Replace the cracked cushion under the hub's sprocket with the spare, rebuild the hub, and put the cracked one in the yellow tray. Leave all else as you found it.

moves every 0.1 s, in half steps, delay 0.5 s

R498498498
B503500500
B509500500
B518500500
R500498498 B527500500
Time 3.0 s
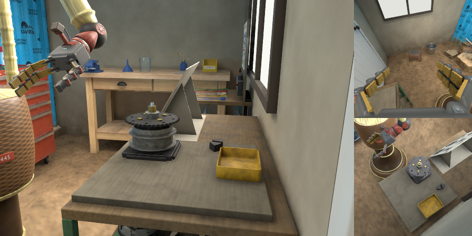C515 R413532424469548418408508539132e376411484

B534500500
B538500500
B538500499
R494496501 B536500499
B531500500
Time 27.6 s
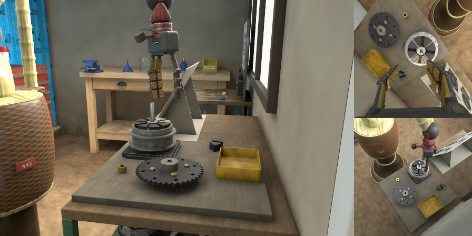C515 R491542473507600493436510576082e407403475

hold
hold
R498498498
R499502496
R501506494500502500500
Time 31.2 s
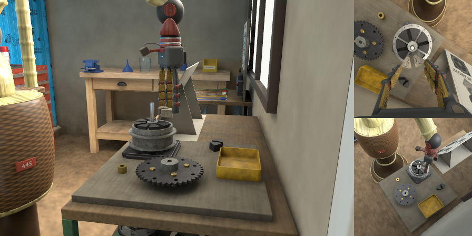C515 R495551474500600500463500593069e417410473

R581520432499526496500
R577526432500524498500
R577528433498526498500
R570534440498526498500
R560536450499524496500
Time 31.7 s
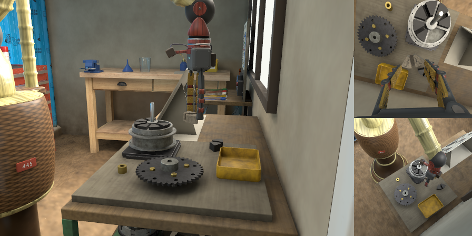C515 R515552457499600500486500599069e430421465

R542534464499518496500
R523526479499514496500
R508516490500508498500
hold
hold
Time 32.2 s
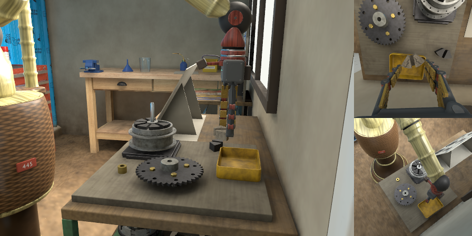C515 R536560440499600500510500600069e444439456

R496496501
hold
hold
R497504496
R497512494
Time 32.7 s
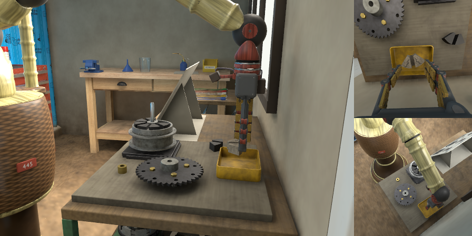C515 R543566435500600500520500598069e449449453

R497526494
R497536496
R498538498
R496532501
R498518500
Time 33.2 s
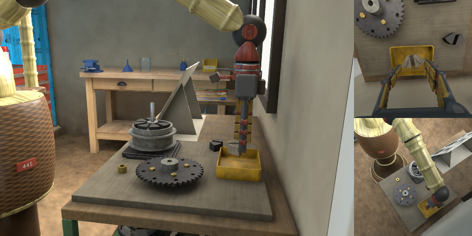C515 R543567435500600500520500598069e449449453

R496512501
hold
R496500499
hold
hold
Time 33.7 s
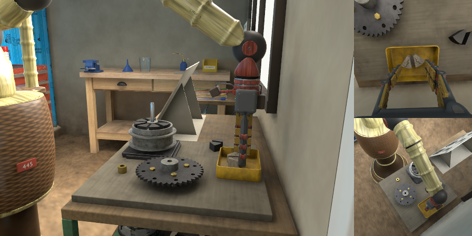C515 R543577434500600500520500598069e451455452

R498496500500502500515
hold
hold
hold
hold
R496496499
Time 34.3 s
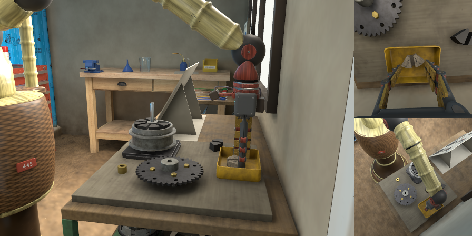C515 R543578434500600500520500598069e452456452

R496494499
R496484499
R496472501
R496458503
R494452509500504500500
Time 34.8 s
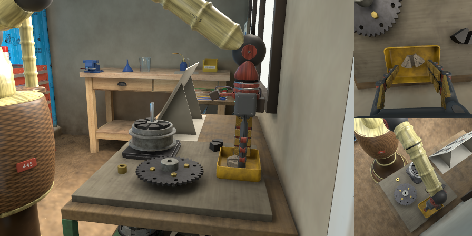C515 R543578434500600500521500598084e452456452

R490454532500512500500
R483466560500518500500
R480478587500522500500
R475488604500526500500
R475498613500526500500
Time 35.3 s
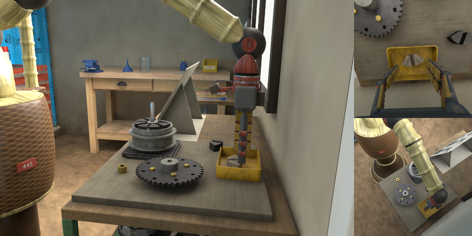C515 R543573435500600500521500598084e451453453

R474506611500526500500
R477514596500524502500
R480522577502522502500
R487520549502516500500
R491518526502510500500
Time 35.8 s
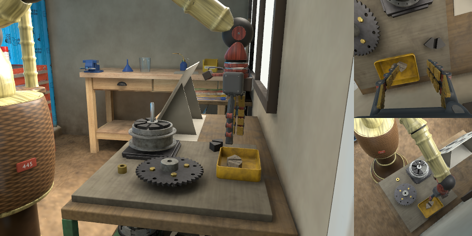C515 R538567454501600500539500592084e447444462

R495508507
R496502501
hold
hold
R498500498
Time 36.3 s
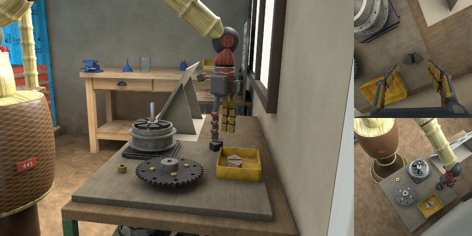C515 R534572474500600499555501584084e447442473

R499506494500502500500
R499516494
R499520494
R498520498
R498512498
R496504501
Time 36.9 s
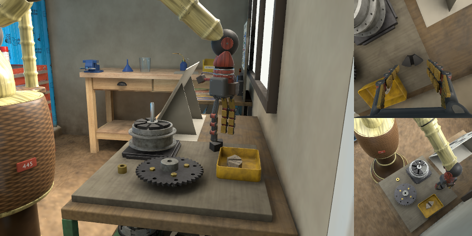C515 R534574475500600500556500583084e447443474

hold
hold
hold
R498496498500500500477
hold
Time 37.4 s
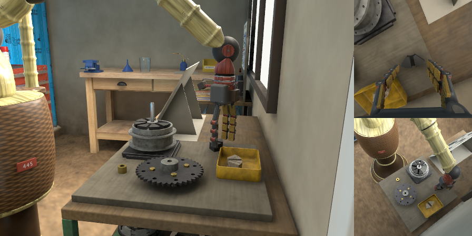C515 R535579474500600500556500583084e449447473

hold
hold
hold
hold
hold
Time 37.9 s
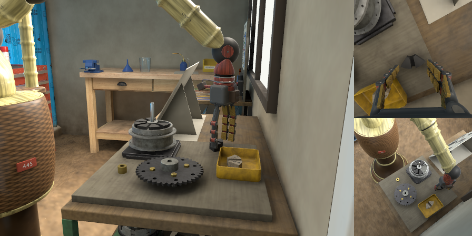C515 R535579474500600500556500583084e449447473

hold
hold
hold
R496494499
R496486499
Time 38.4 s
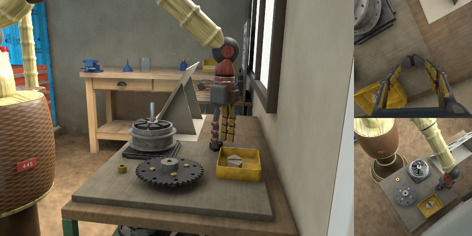C515 R535579474500600500556500583072e449447473

R496476501
R498468500
R498468500
R498478498
hold
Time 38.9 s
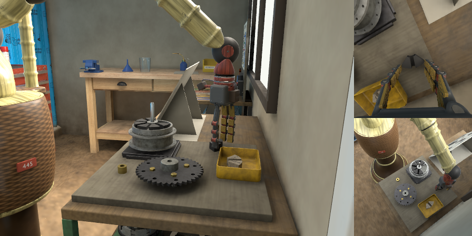C515 R534579474500600500556500583069e449447473

hold
hold
R496486501500498500500
R492474501500492498500
R482456501500482498500
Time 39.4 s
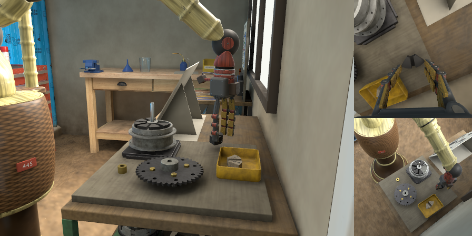C515 R534573474500600500556500583069e447443473

R465444500500472500500
R442434503500460502500
R422434505500452502500
R410440507500446500500
R402450508500444502500
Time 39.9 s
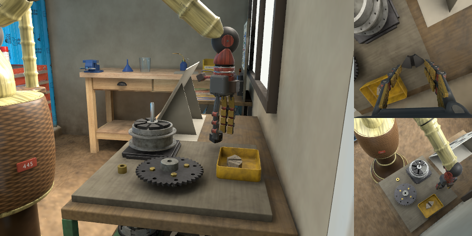C515 R534572474500600500555500584069e446442473

R398460509500442502500
R396470508500440502500
R401482506500440502500
R413494504498444502500
R440508503498456502500
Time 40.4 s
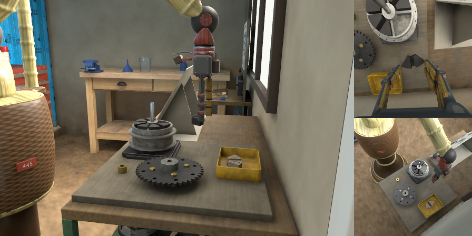C515 R517556475502600500517500599069e433425474

R466518502500470502500
R486522501500484502500
R494520499
R496510499
hold
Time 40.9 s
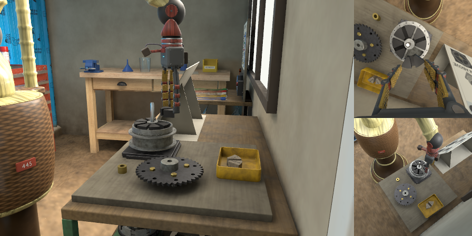C515 R493552477501600500466501594069e416411474

R496496499
hold
hold
hold
hold
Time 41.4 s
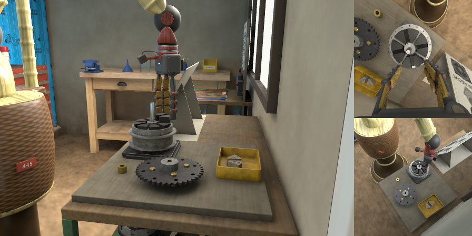C515 R491557477500600500457500590069e417412475

R500498500
R500502500
R500506500
R498508498
R498508498
R498508500
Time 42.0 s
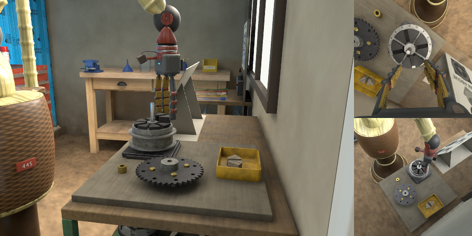C515 R491557477500600500457500590069e417412475

R498508500
R498508500
R498508498
R498506498
hold
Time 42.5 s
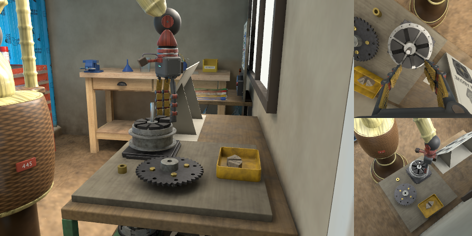C515 R491559477500600500457500590069e418413475

R498496498
hold
hold
hold
hold
